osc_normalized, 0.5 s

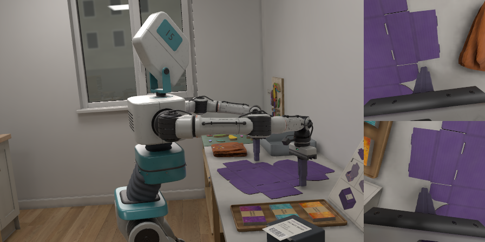R 611 -208 20, 0 -1 -100, 0 100 -1, 0. L 610 207 21, -1 0 -100, 0 100 0, 0. Base. Camera -211 -1413 559, 25 95 -17, 96 -26 -7

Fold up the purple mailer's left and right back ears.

[-0.047, 0.007, -0.034, -0.002, 0.001, -0.016, 1.00, -0.022, -0.028, -0.038, -0.002, 0.005, -0.014, 1.00, 0.000, 0.000, 0.000]
